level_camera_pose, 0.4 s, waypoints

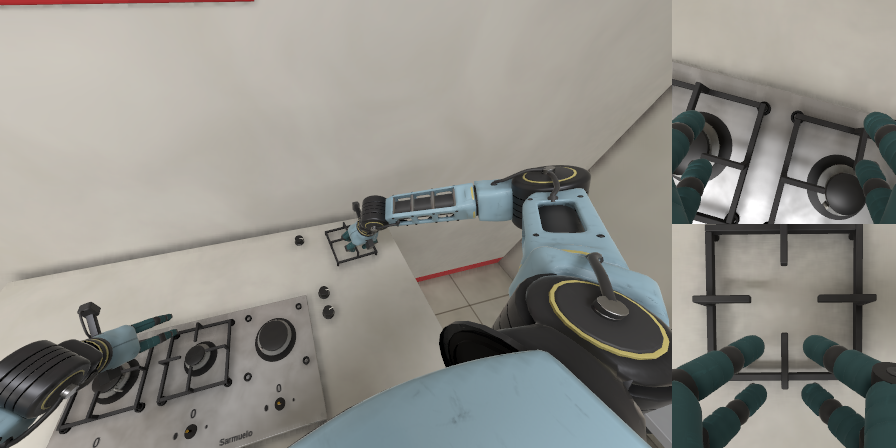R 70 588 454, -11 94 32, 95 0 32, 24, tips 19 -20 131, 19 20 131, -19 20 131, -19 -20 131. L -432 535 145, -24 87 44, 88 0 48, 102, tips 19 59 131, 19 -59 131, -19 -59 131, -19 59 131. Base. Camera 669, 0 74 67, 100 0 0
R518647363489594532595500532024t500500500i500500500m500500500r500500500 L392634286476587544588500548102t500500500i500500500m500500500r500500500 B500500500

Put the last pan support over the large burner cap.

R518656363489594533595500532024
